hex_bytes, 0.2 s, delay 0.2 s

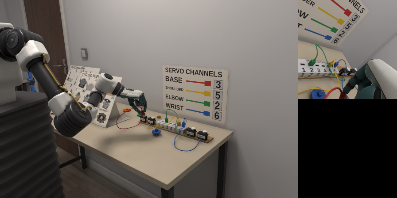R -47 350 1053, 33 94 1, 94 -33 10, 4, tips 15 34 124, 16 60 125, 7 44 64, -10 42 57, -22 41 52. Base. Camera 492, -1 27 96, 100 4 0

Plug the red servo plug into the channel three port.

8FC937891806975A4AFFF8018297F18007DE7F38018077F280380F7F37FB8007F3800800800
